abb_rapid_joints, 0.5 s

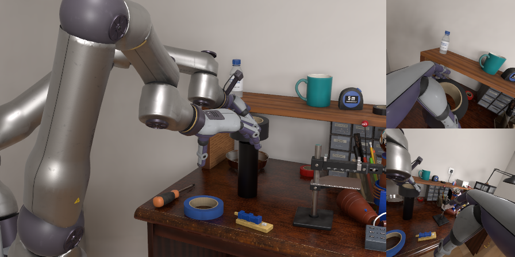R joints -21 2 132 63 -30 -43, 458 -180 258, 46 26 -85, 87 -33 37, 106, tips 16 -12 136, 28 115 137, 5 116 138, -18 116 134. L joints -25 55 58 97 -49 -35, 752 23 240, 71 -32 -62, -44 -89 -5, 106, tips 3 12 134, 30 -125 133, 6 -113 140, -17 -114 135. Camera -296 -995 617, 61 75 -27, 78 -63 0
T_ROB_R: MoveAbsJ [-20.8,1.8,131.9,63.5,-30.4,-43.2], vmax, fine, tool0;
T_ROB_R: g_MoveTo 105.6;
T_ROB_R: Set_thumb [16.4,-12.1,135.7];
T_ROB_R: Set_index [28.4,114.7,137.3];
T_ROB_R: Set_middle [5.5,115.7,137.9];
T_ROB_R: Set_ring [-17.6,115.8,133.9];
T_ROB_L: MoveAbsJ [-25.4,54.7,58.1,97.2,-48.7,-35.1], vmax, fine, tool0;
T_ROB_L: g_MoveTo 105.6;
T_ROB_L: Set_thumb [2.6,11.8,133.6];
T_ROB_L: Set_index [29.5,-125.3,132.9];
T_ROB_L: Set_middle [5.5,-112.8,139.8];
T_ROB_L: Set_ring [-17.4,-113.6,135.2];

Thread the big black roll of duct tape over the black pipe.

T_ROB_L: MoveAbsJ [-24.1,57.9,60.9,93.3,-46.8,-28.2], vmax, fine, tool0;
T_ROB_L: g_MoveTo 99.4;
T_ROB_L: Set_thumb [0.2,-11.1,137.3];
T_ROB_L: Set_index [29.1,-125.4,132.6];
T_ROB_L: Set_middle [5.5,-100.2,140.6];
T_ROB_L: Set_ring [-15.5,-99.1,137.5];
